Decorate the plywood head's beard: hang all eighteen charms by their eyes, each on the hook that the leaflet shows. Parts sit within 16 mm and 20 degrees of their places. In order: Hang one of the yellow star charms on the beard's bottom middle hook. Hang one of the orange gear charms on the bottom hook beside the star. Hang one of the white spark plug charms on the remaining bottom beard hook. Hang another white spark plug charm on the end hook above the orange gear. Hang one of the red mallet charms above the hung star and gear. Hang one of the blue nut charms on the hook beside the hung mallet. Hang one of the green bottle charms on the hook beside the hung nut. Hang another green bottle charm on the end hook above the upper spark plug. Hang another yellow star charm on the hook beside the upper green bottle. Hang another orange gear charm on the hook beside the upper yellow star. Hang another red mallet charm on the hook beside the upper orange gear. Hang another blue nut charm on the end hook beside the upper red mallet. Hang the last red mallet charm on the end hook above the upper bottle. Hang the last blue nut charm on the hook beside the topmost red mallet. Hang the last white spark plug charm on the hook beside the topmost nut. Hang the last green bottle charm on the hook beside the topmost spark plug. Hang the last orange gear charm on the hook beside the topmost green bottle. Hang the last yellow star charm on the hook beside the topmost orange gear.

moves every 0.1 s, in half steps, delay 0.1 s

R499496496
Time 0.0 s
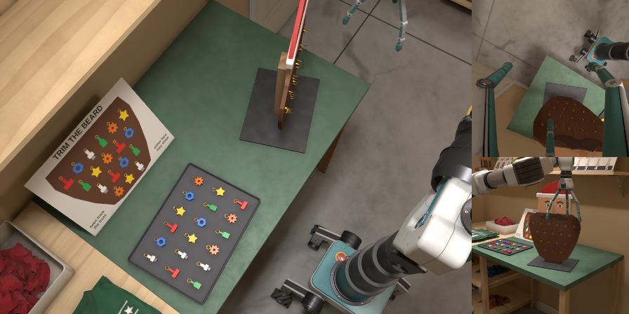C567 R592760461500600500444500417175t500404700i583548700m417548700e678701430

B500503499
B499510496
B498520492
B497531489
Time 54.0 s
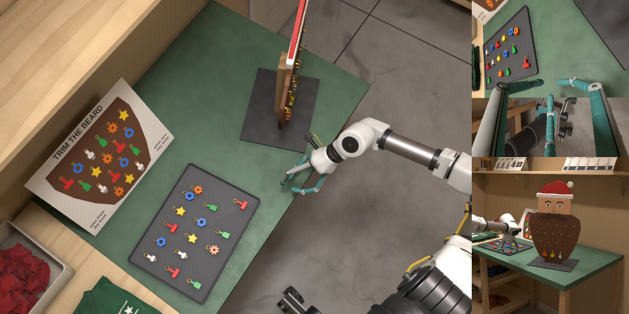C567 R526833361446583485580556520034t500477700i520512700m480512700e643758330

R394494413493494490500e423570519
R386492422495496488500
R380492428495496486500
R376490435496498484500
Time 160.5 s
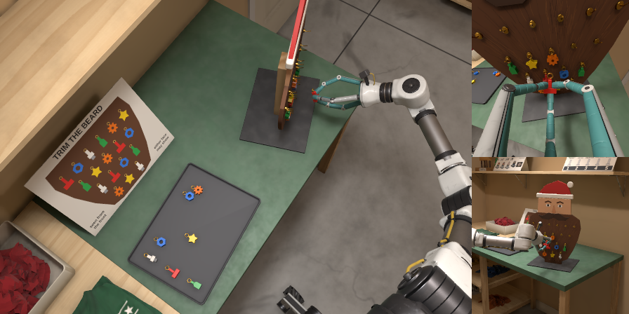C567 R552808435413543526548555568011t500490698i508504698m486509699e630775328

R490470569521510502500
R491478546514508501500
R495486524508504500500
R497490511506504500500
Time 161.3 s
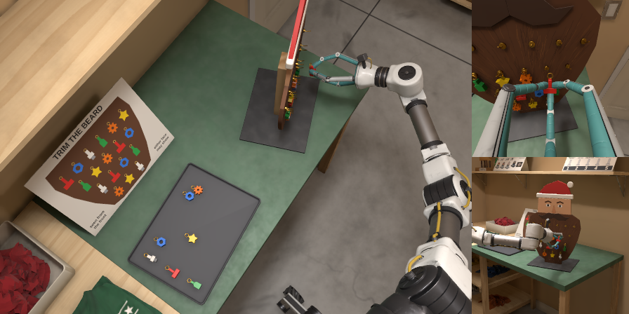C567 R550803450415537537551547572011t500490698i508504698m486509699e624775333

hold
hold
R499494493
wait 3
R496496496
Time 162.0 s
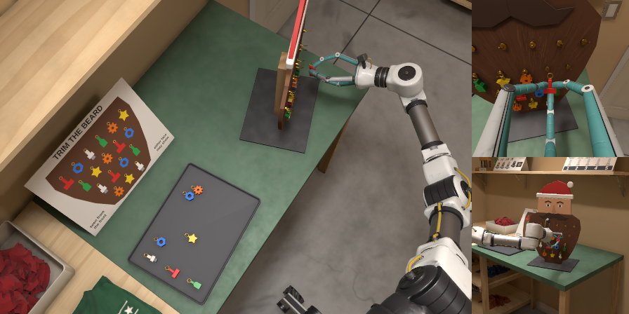C567 R550802449415537537551547572011t500490698i508504698m486509699e624775333

R492496497
R485496498
R480496499
R477498499
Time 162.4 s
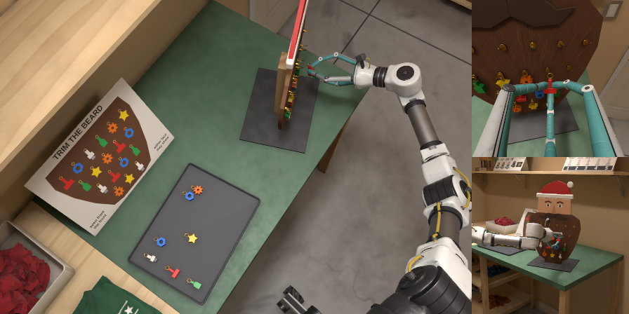C567 R547802450415537537551547572011t500490698i508504698m486509699e623775333

R476500500
R476502500
R479504500
R480504499
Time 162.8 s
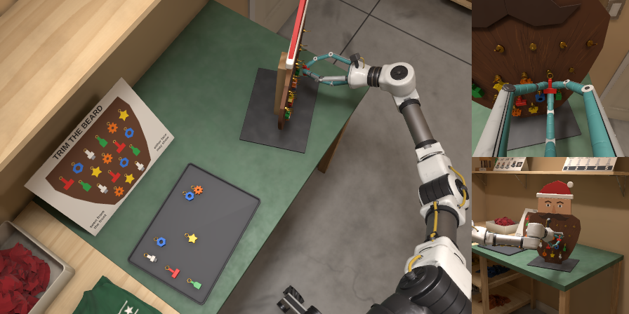C567 R544803450415537537551547572011t500490698i508504698m486509699e620775334

R483502499i488497496m515492494
R487500498
R492500500t500505498i491498497m511494496
Rt500502500i497499499m504498499
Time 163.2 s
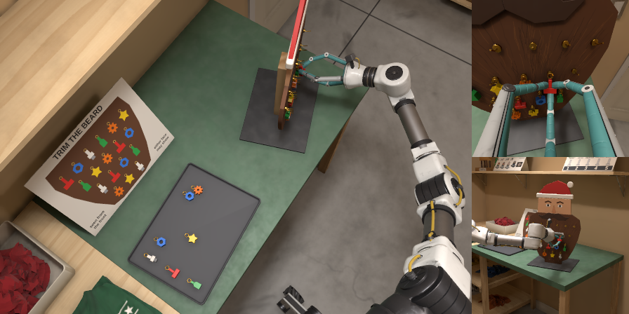C567 R542804451414537537551547572011t500490698i508505699m486509699e619776335

R497498497t500499500i501500500m499500500
R499498496t500499500m499501500
Rt500498500i501501500m499501500
Rt500497500i502501500m498501500
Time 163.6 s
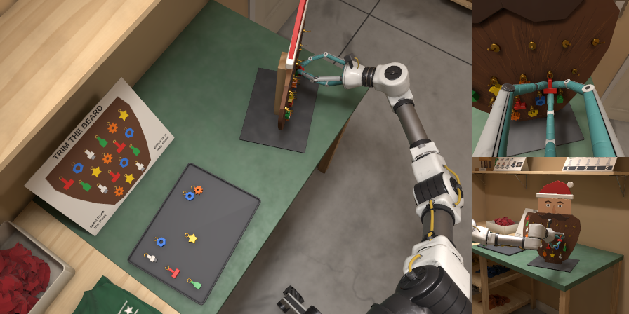C567 R541805451415537537551547572015t500488698i510505699m484510699e618776335

Rt500493500i507504500m495502500
Rt500492500i509506500m495503500
Rm497502500
Rt500497501i504502501m500500501
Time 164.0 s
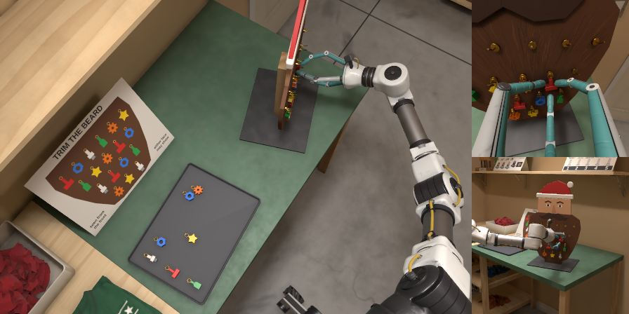C567 R541805451415537537551547572031t500479699i518511699m479513699e618776335

Rt500498501m502498500
hold
Rm501499500
R500496494t500497500i502502500m498501500
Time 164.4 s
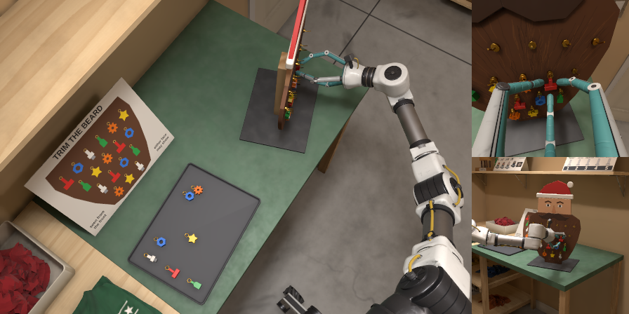C567 R541805451415537537551547572032t500478699i520511700m480511699e618776335

R506492492
R515490489
R525484486
R533482480500498500500
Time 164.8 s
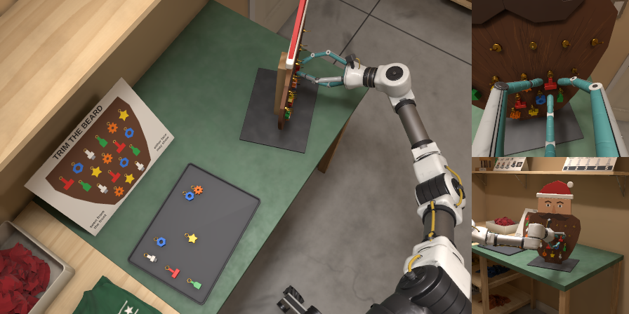C567 R543804450415537537551547572037t500475700i522513700m478512699e620776334

R537484469497498497500
R538492455493496495500
R533504435486492491500
R528514415479488489500e549486477
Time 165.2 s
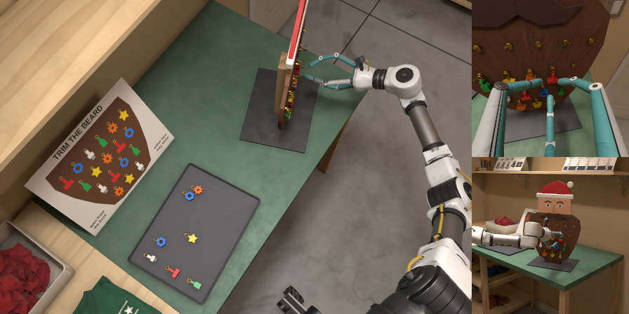C567 R550804442415542532551549571037t500475700i522513700m478512699e629774330

R518524395473484482500e552478477
R506530381469482477500e553470478
R493534374469480474500
R483538372469482472500
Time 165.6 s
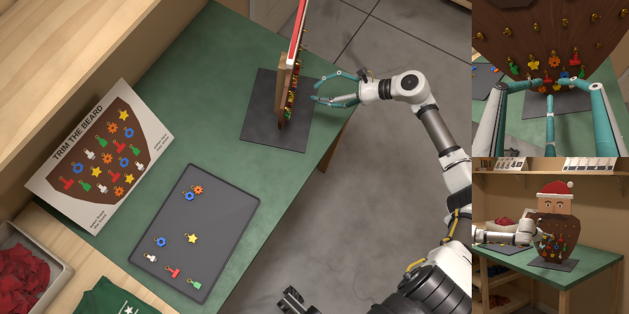C567 R551810421419557515551554567037t500475700i522513700m478512699e639769325

R475538371472482472500
R466538371476484471500
R458540373477486472500
R451540374481486474500
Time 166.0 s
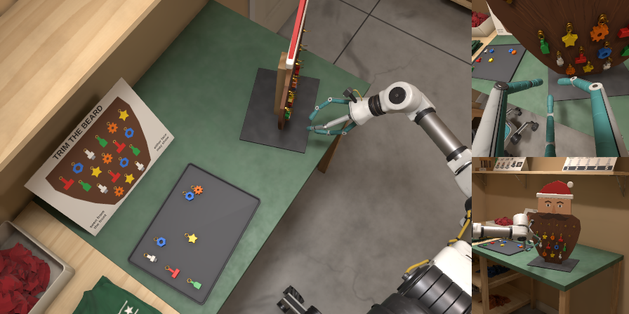C567 R546818399430571499555555563037t500475700i522513700m478512699e646762324

R443538378484488477500
R439538380488490478500
R431534382490492483500
R425532385491492487500
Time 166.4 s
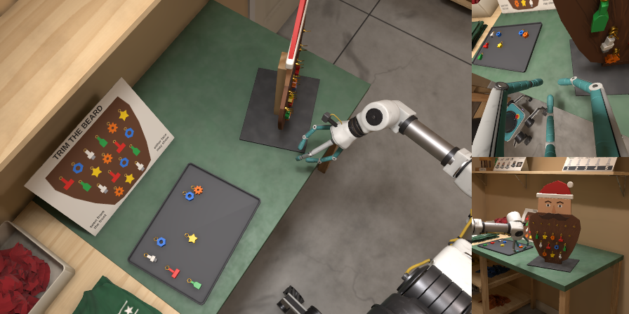C567 R536826378439579490558552563037t500475700i522513700m478512699e647759325

R417528388492494491500e474530507
R410522392493494493500e466542507
R400516399493496495500
R394512407493498495500
